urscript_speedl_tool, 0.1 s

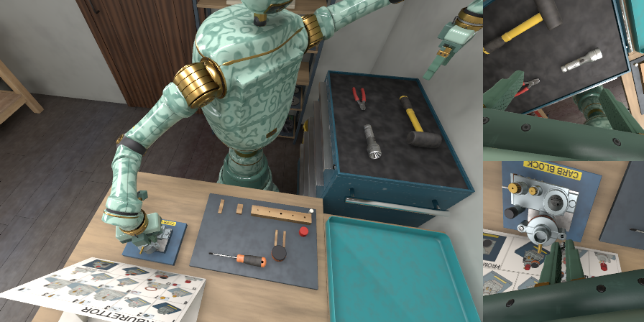R -283 721 237, 1 100 0, 96 -1 27, 8. L 595 390 648, 0 100 0, -75 0 -66, 110. Base. Camera 867, 0 80 60, 100 0 0

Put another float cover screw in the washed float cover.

speedl(in_tool([-0.003, 0.008, 0.018, 0.00, 0.00, 0.00]), a=5) # right
rq_move(255) # right
speedl(in_tool([0.000, 0.000, 0.000, 0.00, 0.00, 0.00]), a=5) # left
rq_move(0) # left
set_base([0.000, 0.000, 0.00])
